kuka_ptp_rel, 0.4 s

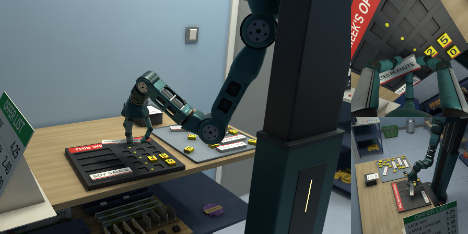R joints -41 13 114 -20 -91 -155, 406 238 874, -1 0 -100, -99 -16 1, 37, tips 0 -27 152, 22 13 152, -23 13 151. Torso joints 667. Base. Camera -674 781 1377, 79 -52 -32, -54 -84 5

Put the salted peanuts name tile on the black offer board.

PTP_REL {A1 -3.59, A2 7.07, A3 -8.85, A4 6.08, A5 3.99, A6 -8.06}
GRIP(22.3)
